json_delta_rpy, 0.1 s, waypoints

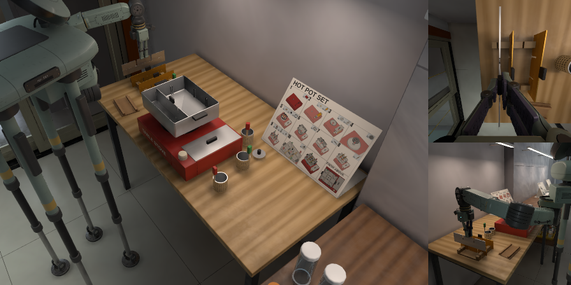R 699 127 149, 0 0 -100, -32 -95 0, 7. Base. Camera -475 -1104 1080, 61 41 -68, 56 -83 0

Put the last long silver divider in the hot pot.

{"arm": {"position": {"x": -15.4, "y": -32.6, "z": 51.4}, "rotation": {"roll": 0.0, "pitch": 0.0, "yaw": -6.4}, "grip": 0.00}, "base": {"forward": 0.1, "left": 0.3, "turn_left": 0.0}}
